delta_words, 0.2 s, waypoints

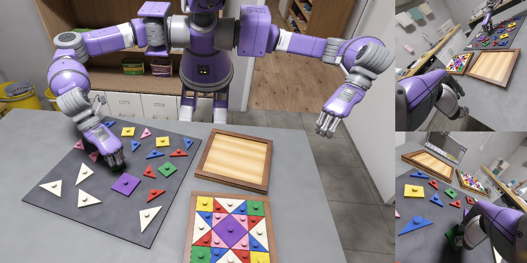R -257 605 522, 0 100 0, 79 0 -61, 5, tips 15 31 124, 16 58 126, 6 44 74, -10 40 66. L 383 488 554, 0 100 0, 73 0 68, 25, tips 15 -27 124, 21 -67 125, 4 -67 125, -12 -67 122. Base. Camera 638, 0 67 74, 100 -1 0

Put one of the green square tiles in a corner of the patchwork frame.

R right 0 tipaway 0 close 5t500506499i500494498m500500497r500500497 L right 0 close 1t500500500i500500499m500501500r500500500 B500500500
